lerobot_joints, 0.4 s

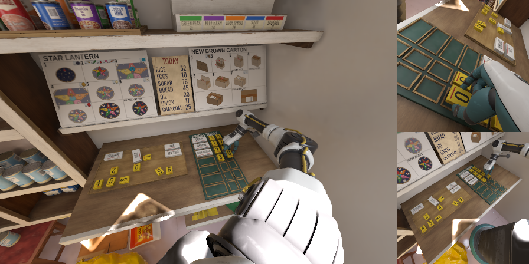R joints -2 71 66 113 -85 -83, 291 -569 49, -14 11 -98, 53 85 2, 17, tips 15 25 124, 15 69 125, 7 45 63, -10 43 56, -22 42 51. Torso joints 448. Base. Head -45 40. Camera 51 -67 660, 54 -54 -65, -71 -71 0
{"j1.pos": -1.7, "j2.pos": 71.5, "j3.pos": 65.7, "j4.pos": 112.8, "j5.pos": -85.4, "j6.pos": -83.2, "grip.pos": 18, "thumb_x.pos": 15.0, "thumb_y.pos": 24.9, "thumb_z.pos": 124.2, "index_x.pos": 15.2, "index_y.pos": 68.9, "index_z.pos": 125.2, "middle_x.pos": 6.7, "middle_y.pos": 44.8, "middle_z.pos": 63.2, "ring_x.pos": -10.4, "ring_y.pos": 43.0, "ring_z.pos": 55.8, "little_x.pos": -22.0, "little_y.pos": 41.6, "little_z.pos": 51.1, "t1.pos": 448.2, "forward.pos": 0.0, "left.pos": 0.0, "turn_left.pos": 0.0, "pan.pos": -45.0, "tilt.pos": 40.1}

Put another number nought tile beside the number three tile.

{"j1.pos": 1.2, "j2.pos": 67.9, "j3.pos": 63.0, "j4.pos": 108.5, "j5.pos": -86.8, "j6.pos": -84.4, "grip.pos": 2, "thumb_x.pos": 16.0, "thumb_y.pos": 37.1, "thumb_z.pos": 121.2, "index_x.pos": 17.1, "index_y.pos": 57.4, "index_z.pos": 122.3, "middle_x.pos": 6.7, "middle_y.pos": 44.9, "middle_z.pos": 63.2, "ring_x.pos": -10.6, "ring_y.pos": 43.3, "ring_z.pos": 55.4, "little_x.pos": -21.6, "little_y.pos": 41.7, "little_z.pos": 51.3, "t1.pos": 448.2, "forward.pos": 0.1, "left.pos": 0.0, "turn_left.pos": 0.0, "pan.pos": -44.9, "tilt.pos": 40.1}
